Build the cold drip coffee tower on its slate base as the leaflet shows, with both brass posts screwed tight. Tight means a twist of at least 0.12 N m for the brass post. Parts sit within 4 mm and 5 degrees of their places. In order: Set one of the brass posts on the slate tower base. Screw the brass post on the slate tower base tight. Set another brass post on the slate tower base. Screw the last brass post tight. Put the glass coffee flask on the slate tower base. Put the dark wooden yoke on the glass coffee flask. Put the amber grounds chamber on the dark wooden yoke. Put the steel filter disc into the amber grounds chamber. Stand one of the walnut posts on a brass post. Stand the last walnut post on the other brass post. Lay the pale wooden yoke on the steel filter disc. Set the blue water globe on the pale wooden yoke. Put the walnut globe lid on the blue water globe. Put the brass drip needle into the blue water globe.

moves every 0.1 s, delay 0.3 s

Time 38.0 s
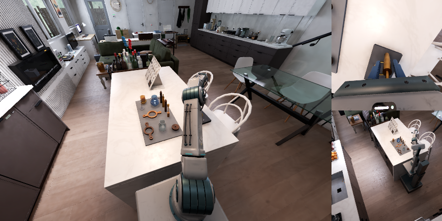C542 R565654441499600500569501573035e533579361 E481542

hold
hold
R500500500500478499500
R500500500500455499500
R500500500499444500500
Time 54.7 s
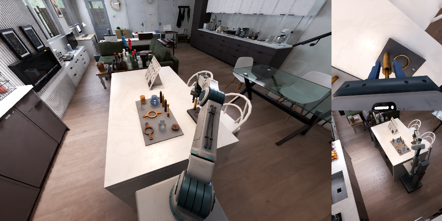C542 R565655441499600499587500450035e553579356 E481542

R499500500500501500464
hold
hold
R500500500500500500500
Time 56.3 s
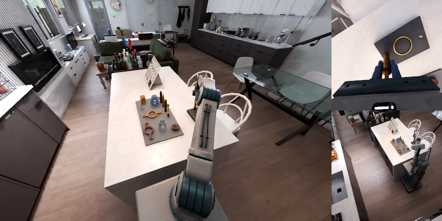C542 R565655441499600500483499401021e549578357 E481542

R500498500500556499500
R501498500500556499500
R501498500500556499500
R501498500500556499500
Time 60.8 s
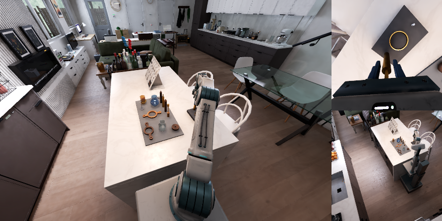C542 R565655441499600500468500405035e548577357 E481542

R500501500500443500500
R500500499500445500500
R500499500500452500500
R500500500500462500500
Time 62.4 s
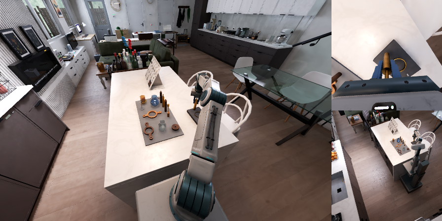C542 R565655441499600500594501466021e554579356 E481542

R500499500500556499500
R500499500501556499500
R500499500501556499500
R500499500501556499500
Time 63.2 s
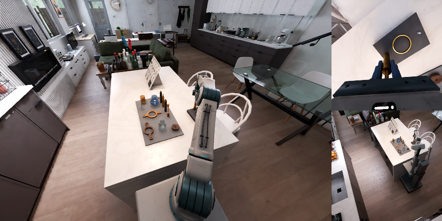C542 R565655441499600500473499404021e548577357 E481542

R500498500501556499500
R500498500501555499500
R500498500501555499500
R501498500501556499500
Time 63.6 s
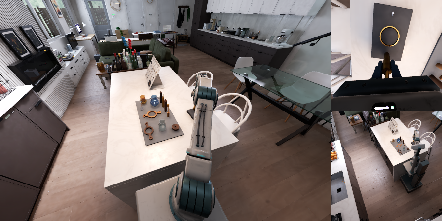C542 R565655441499600499412499453021e544577358 E481542

R501498500501556499500
R501497500500556499500
R500497500500556499500
R500497500501556499500
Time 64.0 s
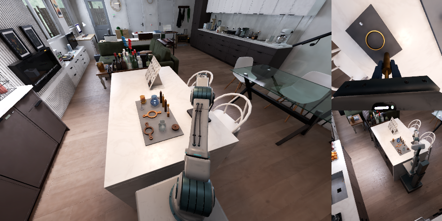C542 R565655441499600499405499530021e541577359 E481542

R500497500500556499500
R501497500500556499500
R501497500500556499500
R501497500500555499500
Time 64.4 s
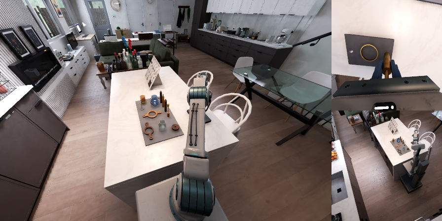C542 R565655441498600499447500585021e538578359 E481542

R500497500500548499500
R500497500500539499500
R500497500500526500500
R500497500500515500500
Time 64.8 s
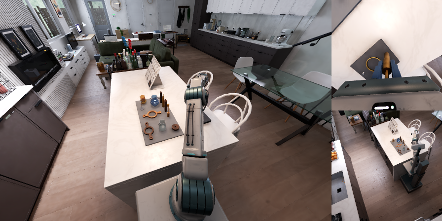C542 R565655441499600499533501594021e535579361 E481542

R500497499501507500500
hold
R500498499500502500500
hold
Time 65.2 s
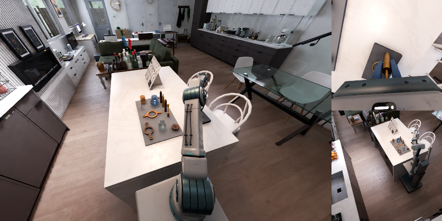C542 R565655441499600499565501576022e533580361 E481542

hold
R500498499500502500522
hold
R499499499500501500500
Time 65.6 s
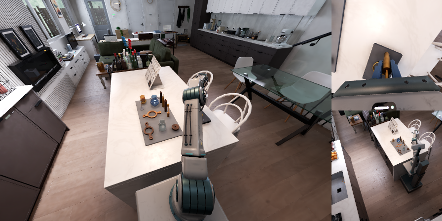C542 R565655441499600499568501573021e533580361 E481542

hold
hold
R500500500
hold
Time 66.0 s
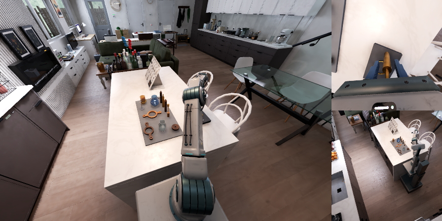C542 R566654441499600500569501572043e533579361 E481542

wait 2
R500485499
R500469499
R499457500
R495458500500498500500
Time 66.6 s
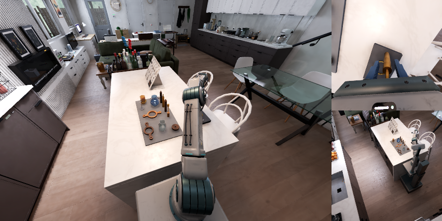C542 R565655441499600499569501572043e533580361 E481542

R488466501499486499500
R479475502498472497500
R471485504498461496500
R465492506498455495500
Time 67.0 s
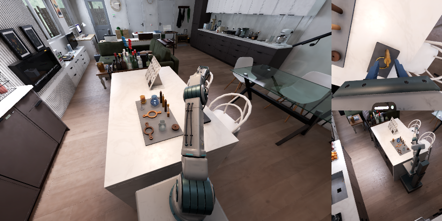C542 R565640442499600500568501573043e534576359 E481542

R463496506498453495500
R463497507499452495500
R463497507500452495500
R463497507501452495500
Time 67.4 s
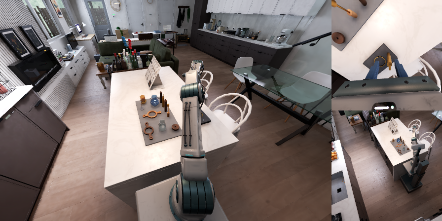C542 R554632443505600499524500597043e528573359 E481542

R462496508502452496500
R461496508503452496500
R461497508503452497500
R460496508504452497503e490488491
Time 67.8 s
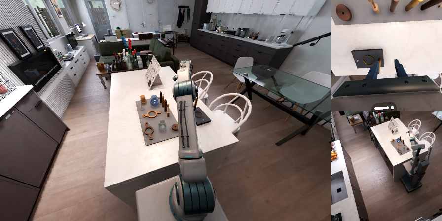C542 R538631446511599505456501590043e519568356 E481542

R460497508504452498500e494490493
R459497508504452499500e499493495
R461497507504452500500e504496498
R462498507505452501500
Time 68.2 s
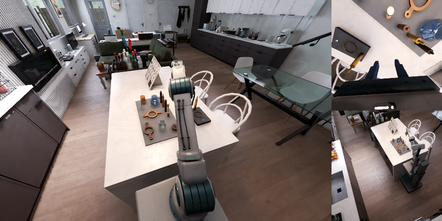C542 R522630450508598517409500541046e514562352 E481542

R466499505504453502500
R472502504503458502500
R478506504502473501500
R482510504501488501500
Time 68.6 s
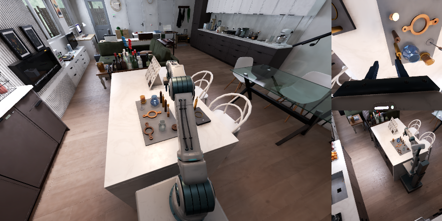C542 R507629452496597524402500482046e515561351 E481542

R488508502
R495506501
R500503500
R500502500
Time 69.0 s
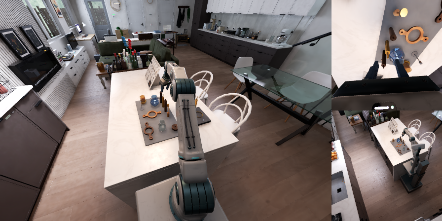C542 R495631455481596522423500437046e517565354 E481542

hold
hold
hold
R499512502
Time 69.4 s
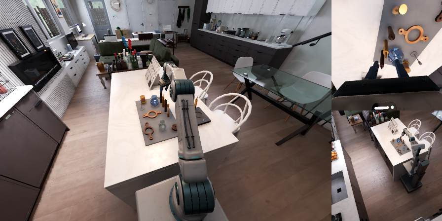C542 R494633455481596522423500436046e516566355 E481542

R498525504
R498534504
R498534504
R497534504
R496534504
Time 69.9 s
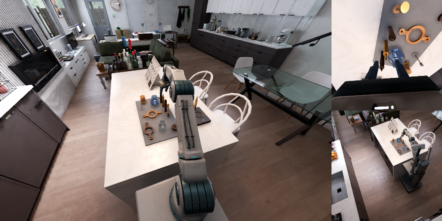C542 R494637456481596522423500437046e516568356 E481542

R497532504
R498528503
R499517502
hold
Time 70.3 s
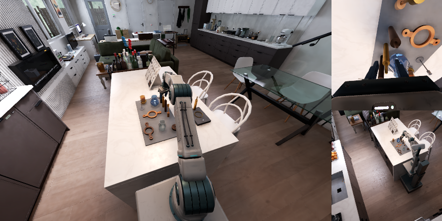C542 R492652457481596522423499437046e516574359 E481542

hold
R500500499500500500460
R500500500500500500460
R500500500500500500460
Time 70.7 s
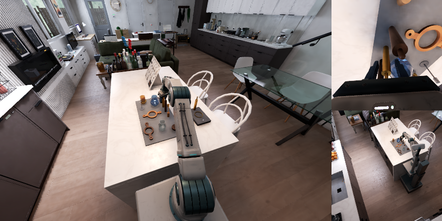C542 R492659458481596522423500437046e515578361 E481542

hold
hold
hold
R500487500
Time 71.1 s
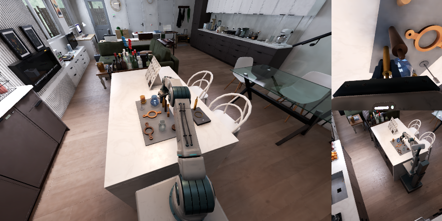C542 R492659458481596523423500437021e515578361 E481542

R502475499
R511469494501503500500
R523473487501507500500
R535480480500512500500
R543486476500514500500
